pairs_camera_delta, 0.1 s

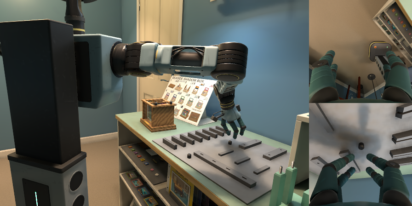R 369 137 910, 34 89 30, -28 -21 94, 26, tips 19 -21 131, 19 21 131, -19 21 131, -19 -21 131. L -560 -194 1169, -2 98 21, 94 9 -33, 112, tips 19 66 131, 19 -66 131, -19 -66 131, -19 66 131. Base. Camera 1203, 2 -98 -21

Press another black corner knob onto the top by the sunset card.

R: position x=+0 y=+0 z=+0 grip=+1 middle middle_x=+0 middle_y=+0 middle_z=+0 ring ring_x=+0 ring_y=+0 ring_z=+0 | L: rotation rx=+0.0 ry=+0.0 rz=+0.0 | base forward=+0 left=+0 turn_left=+0.0
